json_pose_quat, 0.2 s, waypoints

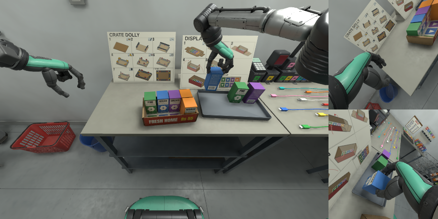R 643 -245 178, 0 0 -100, -6 -100 0, 49, tips 15 14 125, 24 78 125, 6 78 125, -10 41 58, -21 40 53. L 488 341 187, 0 0 -100, -90 44 0, 42, tips 15 -19 124, 24 -75 125, 7 -75 125, -10 -40 66, -21 -39 59. Base. Head 0 38. Camera 157 0 438, 68 0 -74, 0 -100 0
{"right": {"position": [0.643, -0.245, 0.178], "rotation": [0.001, 1.000, -0.032, -0.002], "gripper": 0.049, "thumb": [0.015, 0.014, 0.125], "index": [0.024, 0.078, 0.125], "middle": [0.006, 0.078, 0.125], "ring": [-0.010, 0.041, 0.058], "little": [-0.021, 0.040, 0.053]}, "left": {"position": [0.488, 0.341, 0.187], "rotation": [0.001, 0.530, -0.848, 0.001], "gripper": 0.042, "thumb": [0.015, -0.019, 0.124], "index": [0.024, -0.075, 0.125], "middle": [0.007, -0.075, 0.125], "ring": [-0.010, -0.040, 0.066], "little": [-0.021, -0.039, 0.059]}, "base": [0.000, 0.000, 0.000], "head": [0.001, 0.664]}

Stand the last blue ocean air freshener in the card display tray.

{"right": {"position": [0.644, -0.245, 0.210], "rotation": [0.001, 0.999, -0.032, -0.002], "gripper": 0.034, "thumb": [0.016, 0.026, 0.123], "index": [0.023, 0.073, 0.125], "middle": [0.006, 0.072, 0.124], "ring": [-0.010, 0.041, 0.057], "little": [-0.021, 0.040, 0.052]}, "left": {"thumb": [0.015, -0.018, 0.124]}}
